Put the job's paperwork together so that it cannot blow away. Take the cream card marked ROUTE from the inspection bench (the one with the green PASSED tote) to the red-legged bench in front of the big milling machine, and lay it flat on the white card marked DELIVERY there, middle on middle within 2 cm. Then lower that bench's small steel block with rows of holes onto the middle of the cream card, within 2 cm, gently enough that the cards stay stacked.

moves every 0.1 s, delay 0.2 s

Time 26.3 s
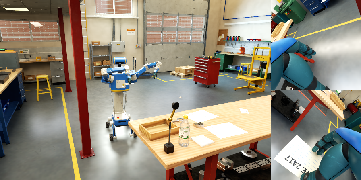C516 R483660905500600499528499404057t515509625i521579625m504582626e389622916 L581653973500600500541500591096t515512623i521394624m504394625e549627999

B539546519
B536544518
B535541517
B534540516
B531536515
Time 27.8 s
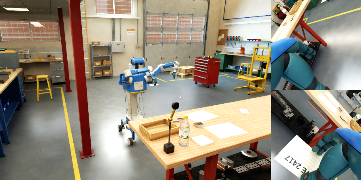C516 R566660889500600499542499409057t515509625i521579625m504582626e474622884 L653653970500600500526500596096t515512623i521394624m504394625e610627999

B506507503
hold
hold
hold
hold
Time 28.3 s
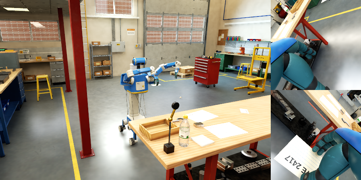C516 R572660888500600499543499410057t515509625i521579625m504582626e482622882 L659653971500600500525500597096t515512623i521394624m504394625e615627999

hold
hold
hold
hold
hold
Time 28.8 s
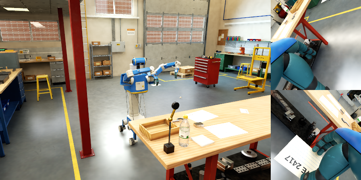C516 R572660888500600499543499410057t515509625i521579625m504582626e482622882 L658653971500600500525500597096t515512623i521394624m504394625e615627999

hold
B502501500
B506502501
B512503502
B517504502
B523506503
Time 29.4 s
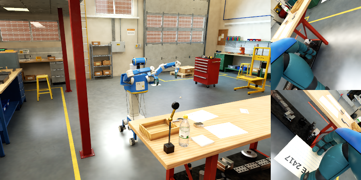C516 R573660887500600499543499410057t515509625i521579625m504582626e483622882 L659653970500600500525500597096t515512623i521394624m504394625e616627999

B528508504
B532509504
B537510505
B542511506
B546513506
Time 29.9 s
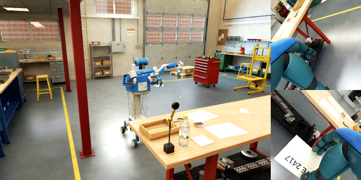C516 R584660877500600499544499410057t515509625i521579625m504582626e493622872 L669653961500600500524500597096t515512623i521394624m504394625e624627999

B549514506
B554515507
B558515508
B561516508
B564518509
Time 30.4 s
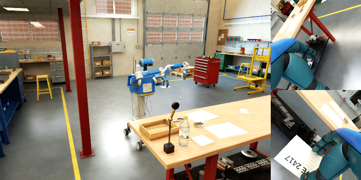C516 R604660859500600499547499412057t515509625i521579625m504582626e512622852 L687653945500600500522500598096t515512623i521394624m504394625e640627999

B567519509
B569519509
B570519509
B572520510
B573521510
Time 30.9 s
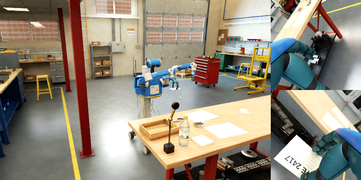C516 R632660835500600499549499413057t515509625i521579625m504582626e540622826 L712653924500600500519500598096t515512623i521394624m504394625e661627999

B575521510
B575521510
B575520510
B573520510
B573520510
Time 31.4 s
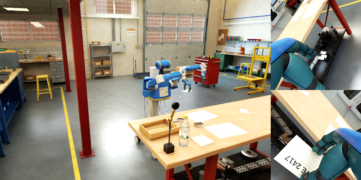C516 R665660810500600499553499415057t515509625i521579625m504582626e572622797 L742653901500600500515500599096t515512623i521394624m504394625e688627979

B572520510
B572520510
B570520509
B567519509
B565518509
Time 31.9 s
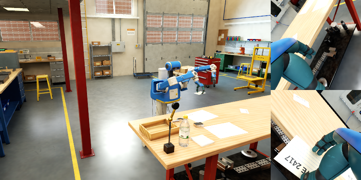C516 R697660786500600499556499417057t515509625i521579625m504582626e606622770 L771653880500600500511500599096t515512623i521394624m504394625e714627956

B561517508
B558516507
B555515507
B552514507
B548513507
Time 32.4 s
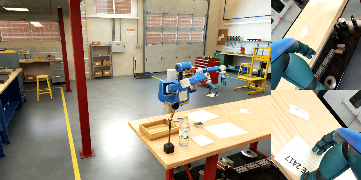C516 R726660766500600499558499419057t515509625i521579625m504582626e635622747 L797653863500600500508500600096t515512623i521394624m504394625e738627937

B543512506
B539511505
B533509504
B530508504
B525506504
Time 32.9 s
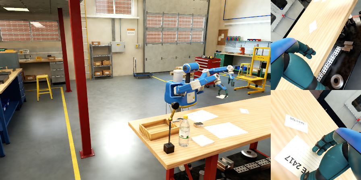C516 R747660753500600499560500420057t515509625i521579625m504582626e658622731 L816653851500600500506500600096t515512623i521394624m504394625e756627923

B519505503
B514504502
B509503501
hold
hold
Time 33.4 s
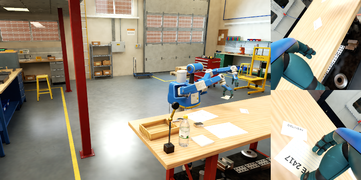C516 R757660747500600499561499421057t515509625i521579625m504582626e669622723 L824653845500600500505500600096t515512623i521394624m504394625e765627916

hold
hold
hold
hold
hold
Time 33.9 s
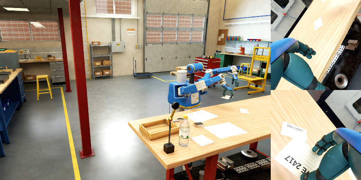C516 R757660747500600499561499421057t515509625i521579625m504582626e670622723 L824653845500600500505500600096t515512623i521394624m504394625e766627916

hold
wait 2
R506501496500497500500
R514504492500494500500
R523508488500491500500
R529510485500489499500
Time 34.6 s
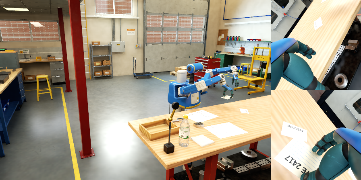C516 R757660747500600499562499421057t515509625i521579625m504582626e670622723 L824653846500600500505500600096t515512623i521394624m504394625e766627916

R535512483500486499500
R539512480500484499500
R542514478500483499500
R543515477499483499500
R542516478499484499500
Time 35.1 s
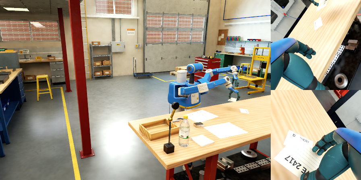C516 R773666739500600500576500435057t515509625i521579625m504582626e676629723 L824653846500600500505500600096t515512623i521394624m504394625e766627916

R538517481499485499500
R531521485500487499500
R524524488500490499500
R516527491500493499500
R509526495500496499500
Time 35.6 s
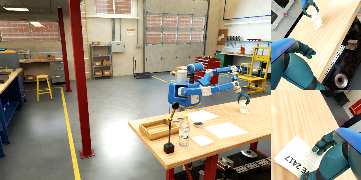C516 R793675729500600499590500457057t515509625i521579625m504582626e688639727 L824653845500600500505500600096t515512623i521394624m504394625e766627916

R503524498500498499500
R501520499
R499516500
R499512500
R498506500
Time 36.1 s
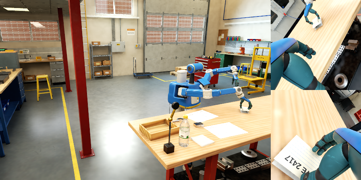C516 R798687727501600500593499464057t515509625i521579625m504582626e691646727 L824653845500600500505500600096t515512623i521394624m504394625e766627916

hold
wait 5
R498498500
hold
hold
hold
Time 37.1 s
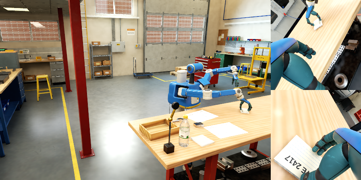C516 R798691727501600500593499463057t515509625i521579625m504582626e691648727 L824653845500600500505500600096t515512623i521394624m504394625e766627916

R499499500
R499500500
R499501500
R498502500
R498502501
R498502501
R499502500
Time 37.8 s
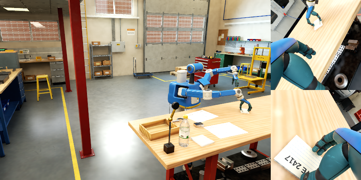C516 R798692727501600500593499463057t515509625i521579625m504582626e691648727 L824653845500600500505500600096t515512623i521394624m504394625e766627916

R499498500
hold
hold
hold
hold
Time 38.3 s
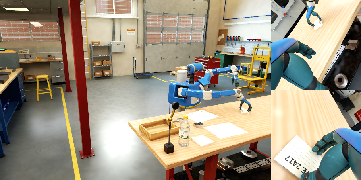C516 R798692727501600500593499463057t515509625i521579625m504582625e691649727 L824653845500600500505500600096t515512623i521394624m504394625e766627916

hold
Rt501511499i500494499m500497499
R498498500t500504500i500501500m500503500
Rt500493500i500512500m500511500
Rt500488500i500514500m500513500
Rt500486500i500514500m500511500
Ri500507500
Rt500498500m500502500
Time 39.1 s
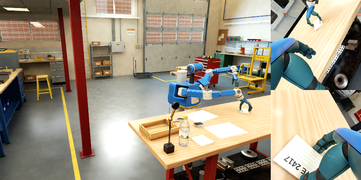C516 R798692727501600500593499463072t515504625i521590626m504591626e691649727 L824653845500600500505500600096t515512623i521394624m504394625e766627916

R499494500
R499486501
R498476500
R496468499
R488463494500502500500
